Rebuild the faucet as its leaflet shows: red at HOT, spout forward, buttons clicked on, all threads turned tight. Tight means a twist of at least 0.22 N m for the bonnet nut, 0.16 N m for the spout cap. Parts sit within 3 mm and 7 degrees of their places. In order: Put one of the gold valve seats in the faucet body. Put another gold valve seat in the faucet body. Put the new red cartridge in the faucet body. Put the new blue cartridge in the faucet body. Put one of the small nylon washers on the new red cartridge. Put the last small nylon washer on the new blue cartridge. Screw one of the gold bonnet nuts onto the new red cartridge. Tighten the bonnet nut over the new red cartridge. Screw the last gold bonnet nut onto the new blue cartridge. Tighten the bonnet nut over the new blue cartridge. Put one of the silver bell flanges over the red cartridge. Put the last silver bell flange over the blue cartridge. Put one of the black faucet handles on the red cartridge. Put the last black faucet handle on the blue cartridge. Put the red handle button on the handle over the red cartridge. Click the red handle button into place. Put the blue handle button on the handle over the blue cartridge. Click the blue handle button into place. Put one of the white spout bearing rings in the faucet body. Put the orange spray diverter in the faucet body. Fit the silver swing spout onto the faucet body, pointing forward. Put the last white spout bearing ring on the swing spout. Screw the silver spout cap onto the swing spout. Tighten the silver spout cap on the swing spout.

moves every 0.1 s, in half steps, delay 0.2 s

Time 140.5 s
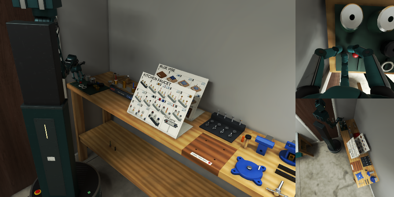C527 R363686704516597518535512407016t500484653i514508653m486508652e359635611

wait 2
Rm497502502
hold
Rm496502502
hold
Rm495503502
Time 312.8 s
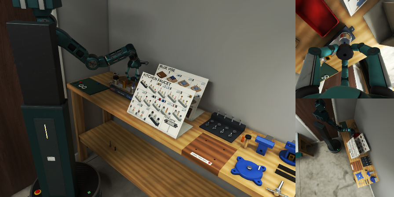C527 R485653637500600500460500408039t500473652i524514652m475515652e417613604

Ri480491491m521486489
R497500501i480491491m521486489
R497506501i480491491m521486490
R499512502i480491491m521486490
R500516500i480491491m521486490
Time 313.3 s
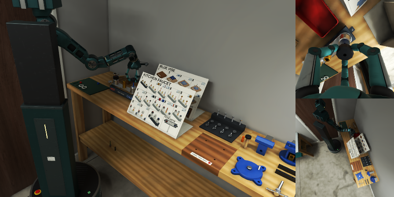C527 R485654637500600500460500408039t500473652i524514652m475515652e416614604

R500520500i480491491m521486490
R500530500i480491491m521486490
R498538499i480491491m521486490
R498534499i480491491m521486489
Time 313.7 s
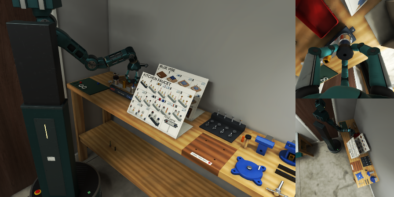C527 R485658638500600500460500408039t500473652i524514652m475515652e416614604

R500522500i480491491m521486489
R500510500i480491491m521486490
Ri480491491m521486490
Ri480492491m521486490
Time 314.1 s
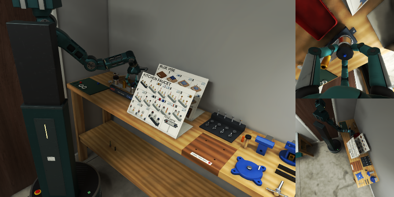C527 R485664637500600500460500408039t500473652i524514652m475515652e415615604

Ri480492491m521485489
Rt500512496i485494494m516489493
Rt500504499i495498498m506496498
Rt500499500i501500500m499500500
Rt500499500
Rt500498500i501501500m499501500
Rt500498500i502501500m498501500
Rt500494500i505503500m495503500
hold
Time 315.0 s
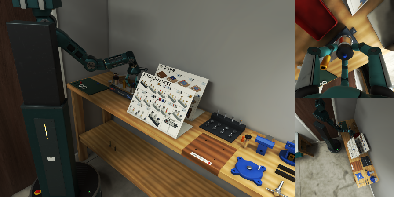C527 R485664637500600500460500408045t500470652i526515652m472516653e415615604

Rm497501500
Rt500498500
hold
hold
R499486502
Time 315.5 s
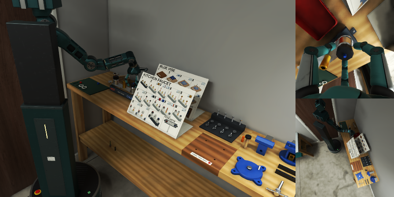C527 R485664637500600500460500408055t500464653i531518652m468518653e415615604

R499468502
R500442500
R500424500
R497418501
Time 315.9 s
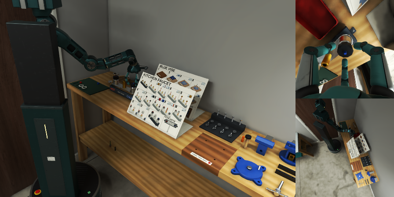C527 R485658638500600500460500408055t500464653i531518652m468518653e415614604

R491428503t500503500i498499500m503498500
R475454513t500509500i493496500m508496500
R454480523499498502500t500512500i490494500m511494500
R430502536499494502500t500505500i496498500m504498500
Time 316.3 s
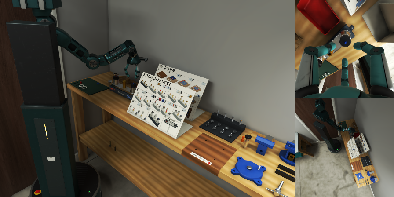C527 R483643639500600500460501408050t500467653i529517652m471517653e417612606

R413512544500494500500t500505498i494496498m507496497
R402518549500492500500t500502500i499499500m502499500
R401520551500492500500t500503499i497498499m504498499
R402522549499490502500t500508497i491495496m509495496
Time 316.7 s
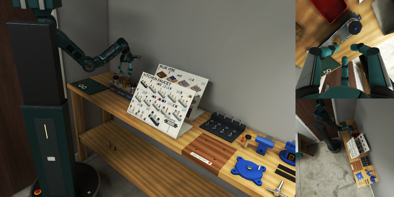C527 R466645647501600500464500407032t500476652i522512651m479512651e406621609

R405522551499488502500t500501501i500500501m500500501
R411522557501486503500t500501500i499499500m502499500
R414522564502486501500t500505498i493496497m507496497
R417522570500484500500t500498501i501501501m498501501
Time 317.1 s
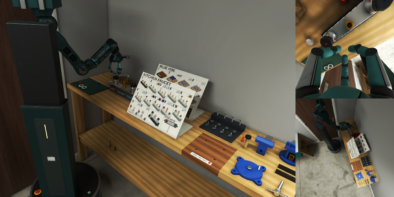C527 R446649658500600500472500404026t500479652i519511651m482510651e394627611

R419526571500484500500
R420530570502484501500
R419534567502484501500
R415536562502484501500
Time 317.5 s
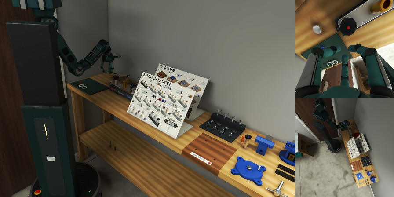C527 R428655673500600500483500401028t500477652i519511652m481511652e384630615

R415538555500486500500
R422536547500486500500
R430534538500488500500
R451522525502492501500
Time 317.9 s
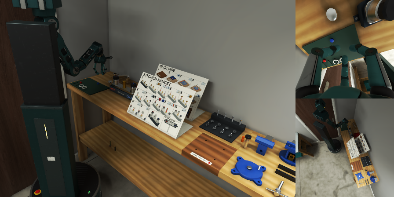C527 R411663685500600499494499400029t500477653i520511652m480511652e377631617

R470514514502496501500
R471514512502496501500
R459518516500492500500
R437526524500490500500
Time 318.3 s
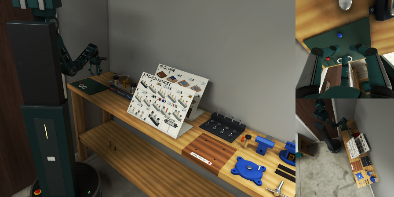C527 R402667689500600500499500400029t500477653i520511652m480511652e373632617

R418534528500488500500
R406540525502486501500
R402542520502484501500
R407538512500486500500
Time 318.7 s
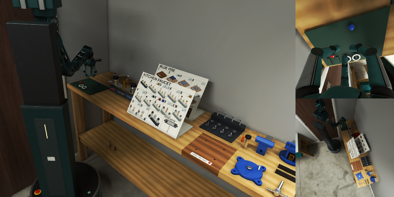C527 R386674695500600500508500400029t500477653i520511652m480511652e367633616

R420532506500488500500
R446528503502492501500
R469524499501496503500
R488516500
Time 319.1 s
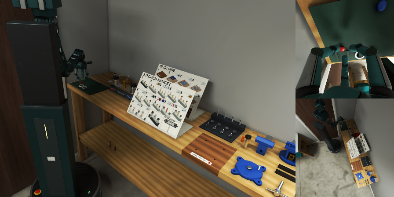C527 R369681696501600500516500401029t500477653i520511652m480511652e362634615

R497510501
R502506501
R500504500
R500502500
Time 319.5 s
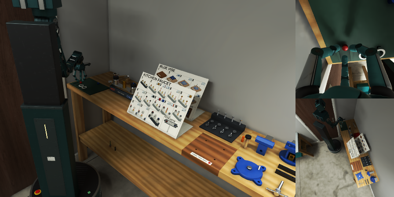C527 R368684696500600500517500401029t500477653i520511652m480511652e362634614

hold
hold
R500512500
R500524500
R498526499
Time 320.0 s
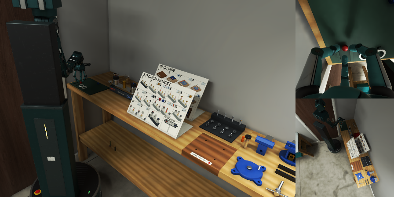C527 R368684696500600500517500401029t500477653i520511652m480511652e362634614

R500518500501498498500
R500510500
hold
hold
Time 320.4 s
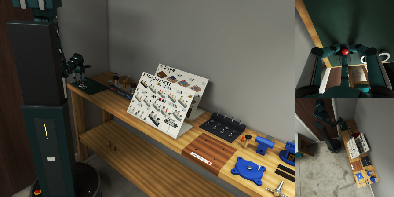C527 R368689697500600500518500402029t500477652i520511652m480511652e362634614

Rt500505500i497498500m504498500
hold
Rt500505500i496498500
Rt500505500i496498500m504498500
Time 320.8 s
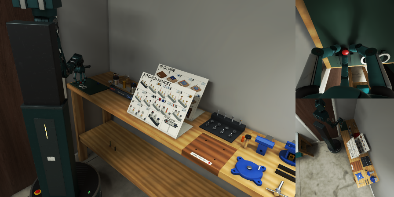C527 R368689697500600501518501402024t500481652i518510652m483510652e362634614

Rt500505500i496498500m504498500
Rt500505500i496498500
Rt500501500i499500500m501500500
Rt500507496i491495495m509495495
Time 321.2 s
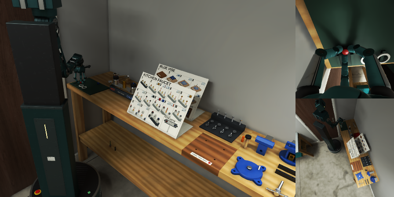C527 R368688697500600501518501402016t500485653i515509653m485509653e362634614

Rt500514492i482490489m518490489
Rt500519489i476486484m524486484
Rt500517490i477487485m523487485
hold
hold
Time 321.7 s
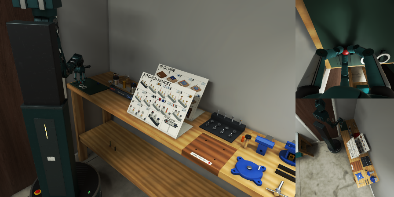C527 R368689696500600500518500402013t500487651i514508652m487508651e362634614

R498494499
R500484500
R503472499
R509462501
R531462501500504500500
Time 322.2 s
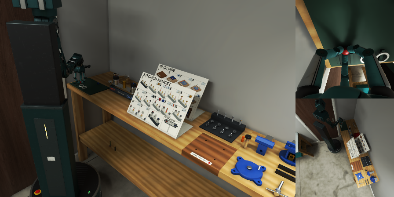C527 R368687696500600500518500402013t500487651i514508652m487508651e362634614

R557464501500506500500
R580462494500506500500
R595456489500506500500
R601454479499508502500
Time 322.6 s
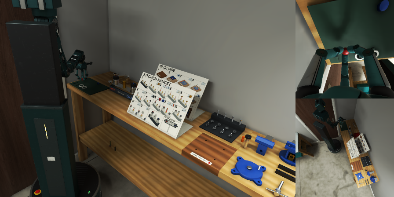C527 R376679696500600500515500401013t500487651i514508652m487508651e365634615

R601454472500508500500
R596458464498508499500
R596460462498508499500
R596460457498508499500
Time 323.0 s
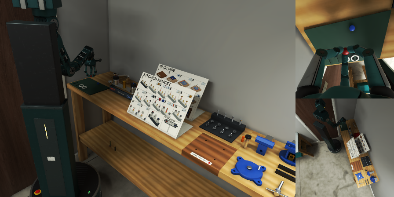C527 R397669691500600501510501400013t500487651i514508652m487508651e373632617

R596460454498508499500
R595460456500508500500
R597460460500506500500
R598464466498506499500
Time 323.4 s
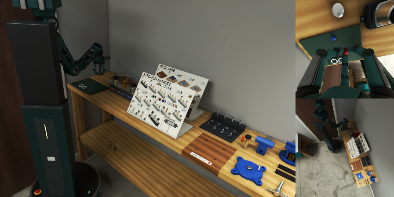C527 R417661682500600500504500400013t500487651i514508652m487508651e382630617

R599470468498506499500t500516491m523488485
R589478472i477487484m523488485
R575488479500502500500m523489485
R547502485m523489485
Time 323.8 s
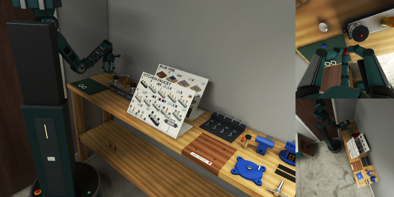C527 R438654675500600500499500400013t500487651i514508652m487508651e394624618

R523512493i477488485m523489485
R507512497i477488485m523489485
Ri477488485m523489485
Ri477488485m523489485
